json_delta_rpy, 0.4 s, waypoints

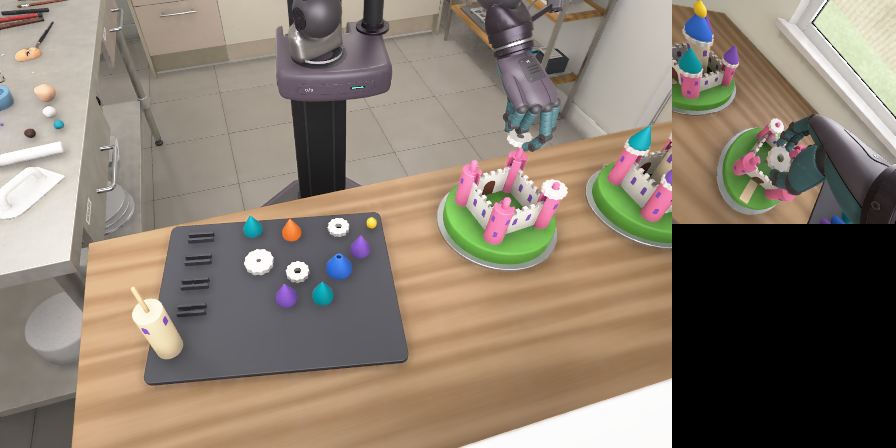R 537 318 182, 0 0 -100, 92 39 0, 35, tips 15 20 124, 24 70 126, 6 70 125, -10 42 57, -22 41 52. Camera 1131 -51 678, -65 5 -76, 9 100 -1

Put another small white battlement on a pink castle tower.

{"arm": {"position": {"x": -14.4, "y": 19.8, "z": -21.7}, "rotation": {"roll": 0.0, "pitch": 0.5, "yaw": 0.7}, "grip": 0.21, "thumb": {"thumb_x": 1.0, "thumb_y": 10.2, "thumb_z": -1.9}, "index": {"index_x": -0.8, "index_y": -6.2, "index_z": -1.2}, "middle": {"middle_x": -0.4, "middle_y": -4.2, "middle_z": -1.2}, "ring": {"ring_x": -0.2, "ring_y": -0.6, "ring_z": 0.5}, "little": {"little_x": 0.4, "little_y": 0.0, "little_z": 0.0}}}
